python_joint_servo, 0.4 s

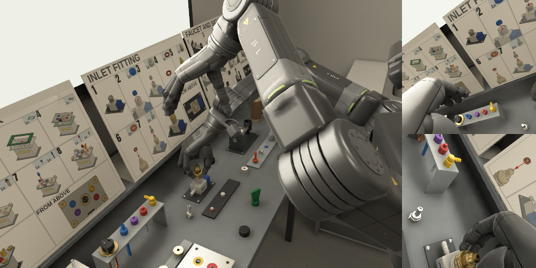R joints 118 33 -105 98 -98 57 -134, 555 -71 73, -1 0 -100, 91 42 -1, 23, tips 15 29 124, 24 65 125, 6 68 125, -10 40 63, -21 39 57. L joints 138 20 -85 76 93 -98 56, 500 66 350, 0 0 -100, -100 0 0, 96, tips 15 12 123, 21 -106 124, 4 -106 125, -13 -107 122, -28 -104 102. Torso joints 223. Base. Camera 340 647 638, 23 -83 -51, -97 -23 -6
right.servo_j([2.063, 0.575, -1.832, 1.714, -1.705, 0.995, -2.341])
right.gripper.move(0.023)
right.move_thumb(0.015, 0.029, 0.124)
right.move_index(0.024, 0.065, 0.125)
right.move_middle(0.006, 0.068, 0.125)
right.move_ring(-0.010, 0.040, 0.063)
right.move_little(-0.021, 0.039, 0.057)
left.servo_j([2.417, 0.356, -1.481, 1.326, 1.627, -1.711, 0.978])
left.gripper.move(0.096)
left.move_thumb(0.015, 0.012, 0.123)
left.move_index(0.021, -0.106, 0.124)
left.move_middle(0.004, -0.106, 0.125)
left.move_ring(-0.013, -0.107, 0.122)
left.move_little(-0.028, -0.104, 0.102)
torso.move(0.223)
base.move(0.000, 0.000, 0.000)

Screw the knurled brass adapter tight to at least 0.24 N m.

right.servo_j([2.131, 0.323, -1.905, 1.637, -1.791, 1.473, -1.387])
right.gripper.move(0.008)
right.move_thumb(0.017, 0.045, 0.120)
right.move_index(0.022, 0.056, 0.123)
right.move_middle(0.006, 0.058, 0.122)
right.move_ring(-0.010, 0.040, 0.059)
right.move_little(-0.021, 0.039, 0.053)
left.servo_j([2.418, 0.356, -1.481, 1.327, 1.627, -1.711, 0.980])
